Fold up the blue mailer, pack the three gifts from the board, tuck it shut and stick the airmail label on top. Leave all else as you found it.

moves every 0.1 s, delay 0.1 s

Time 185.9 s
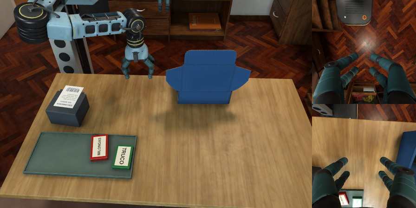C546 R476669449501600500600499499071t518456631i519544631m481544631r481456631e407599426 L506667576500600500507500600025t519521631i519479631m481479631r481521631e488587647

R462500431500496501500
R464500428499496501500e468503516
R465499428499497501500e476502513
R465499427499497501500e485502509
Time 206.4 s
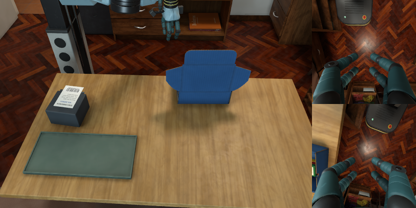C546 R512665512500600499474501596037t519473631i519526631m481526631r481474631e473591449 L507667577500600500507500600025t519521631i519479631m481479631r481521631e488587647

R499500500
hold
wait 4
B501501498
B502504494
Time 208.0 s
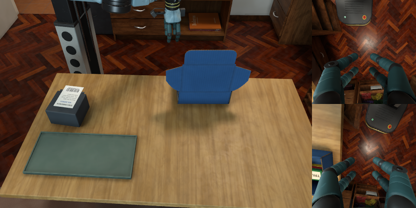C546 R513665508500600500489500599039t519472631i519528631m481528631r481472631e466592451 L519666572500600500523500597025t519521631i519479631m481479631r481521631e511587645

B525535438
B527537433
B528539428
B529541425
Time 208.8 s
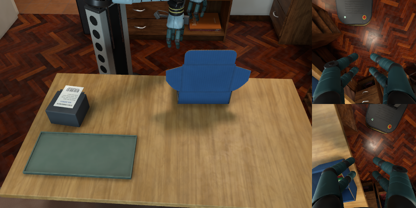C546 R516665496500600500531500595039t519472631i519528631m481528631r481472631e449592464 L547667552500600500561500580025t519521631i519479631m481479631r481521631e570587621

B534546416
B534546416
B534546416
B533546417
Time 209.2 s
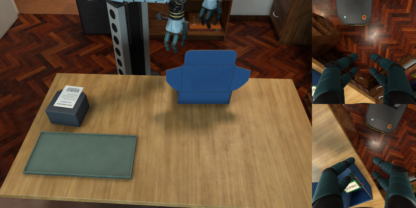C546 R516665488500600500554500584039t519472631i519528631m481528631r481472631e443592474 L560667535499600500579500562025t519521631i519479631m481479631r481521631e599587596

B532545419
B531543421
B531541424
B529540427
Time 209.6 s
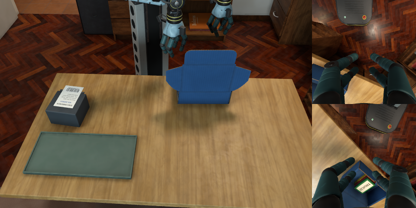C546 R513665482500600500573500568039t519472631i519528631m481528631r481472631e439592486 L567667516499600500591500541025t519521631i519479631m481479631r481521631e620587565

B527538431
B525536435
B524534440
B521531445
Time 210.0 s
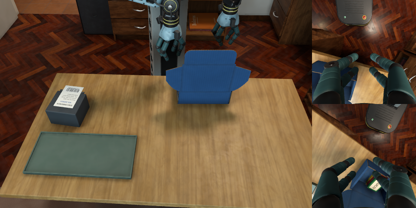C546 R509665476500600500586500552039t519472631i519528631m481528631r481472631e437592496 L570667498500600500598500520025t519521631i519479631m481479631r481521631e632587535

B519527451
B516524457
B514521463
B511518469
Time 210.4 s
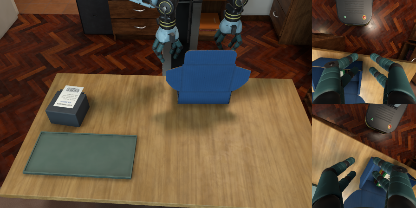C546 R506665473500600500593500538039t519472631i519528631m481528631r481472631e438592503 L569667485500600500600500505025t519521631i519479631m481479631r481521631e636587513

B509514476
B506510483
B504505491
hold
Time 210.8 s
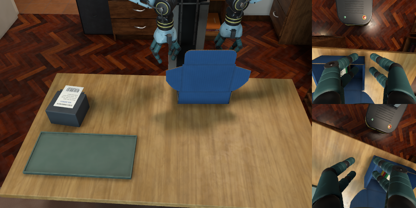C546 R504665471500600500595500531039t519472631i519528631m481528631r481472631e439592507 L568667479500600500600500497025t519521631i519479631m481479631r481521631e637587501

hold
hold
hold
hold
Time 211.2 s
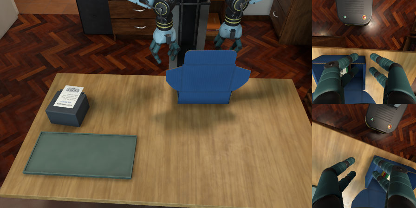C546 R504665471500600500595500530039t519472631i519528631m481528631r481472631e439592507 L568667479500600500600500497025t519521631i519479631m481479631r481521631e637587500

R499495496498494497500t500501500i500499500m500499500r500501500 L498490494500509500500
R496489492497487493500 L494480488500518500500
R493482486495479489500t500504499i500494499m500494499r500506499 L490467480500529500500
R491478482494474486500t500505500i500495500m500495500r500505500 L487459474500537500500
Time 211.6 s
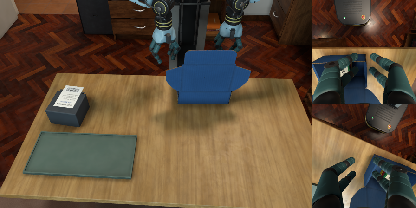C546 R504663470503600498593498536038t519473631i519527631m481528631r481473631e437591508 L567664477500600500599500488025t519521631i519479631m481479631r481521631e636586500

R491476479493471484500t500503499i500496499m500496499r500504499 L485453470499542500500
R491475478493470484500t500506499i500492498m500492498r500508498 L485452469499544500500e480484492
R491475478492469484500t500501500i500499500m500499500r500501500 L485451469499545500500e478483492
R492476476492469484500t500503499i500495499m500495499r500505499 L486452469500545500500e475485491
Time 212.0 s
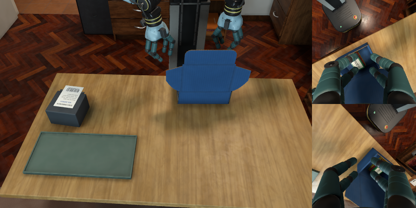C546 R501655463522597495574486566028t519477630i519522630m481522630r481478630e431592515 L562648467500600500582500443025t519521631i519479631m481479631r481521631e631581498

R494478473491469484500t500502501i500499501m500499501r500501501 L485453467500545500500
R497482468489470485500t500502500i500498500m500498500r500502500 L484457464500544500500
R501486462487470486500t500501501i500500501m500500501r500500501 L482467456500541500500
R504489459486471486500t500502499i500496499m500496499r500504499 L480479449500538500500
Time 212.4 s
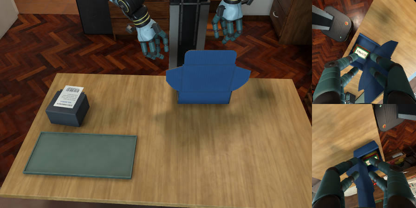C546 R499647453542591497541483590022t519481631i519519630m481519630r481481630e430594516 L556632454500600501540501409025t519521631i519479631m481479631r481521631e622577494

R506493462486475488500t500499501i500501501m500501501r500499501e523507478 L481491451501531500500
R506495469488480490500t500500501i500501501m500501501r500499501e522506481 L484498458500523501500
R504496481t500499501i500502501 L490501475499513500500
R503497493496495498500
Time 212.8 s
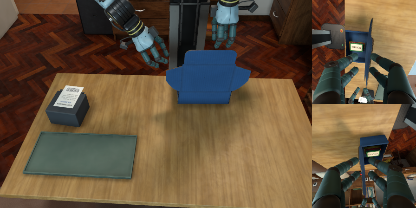C546 R500644439556583500509494599021t519481631i519518631m481518631r481482631e436597509 L549626437500600504501504400026t519521631i519479631m481479631r481521631e603578490

L501500499
L502500501499500500500
R501500501
hold
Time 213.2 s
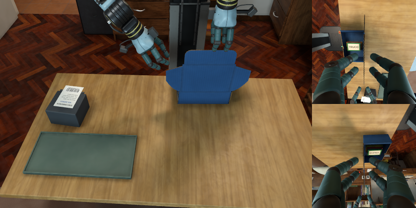C546 R500644437558582500504498600022t518481632i519519631m481519631r481481631e438598508 L548626435500600502496502400026t519521631i519479631m481479631r481521631e599579490

L501502501
L501511502
L502521502
L502529502
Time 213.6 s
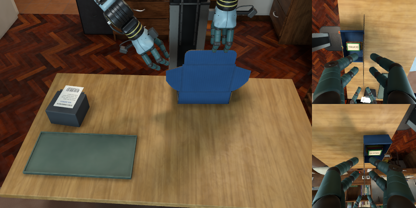C546 R500644437557582499504497600022t519481632i519519631m481519631r481481631e438598508 L548628434501600502496502400026t519521631i519479631m481479631r481521631e599579490

L501529502t500495500i500505500m500505500r500495500e501512498
L501521502e500507499
Lt500495500m500505500r500495500
Lt500495500i500505500m500505500r500495500
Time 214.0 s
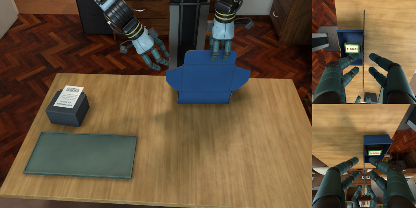C546 R500644437557582499505497600022t519481632i519519631m481519631r481481631e438598508 L548638434501600503496503400019t519518631i519482631m481482631r481518631e601583489

L501499502t500495500i500505500m500505500r500495500
Lt500495500m500505500r500495500
Lt500495500i500505500m500505500r500495500
Lt500495500i500505500m500505500r500495500
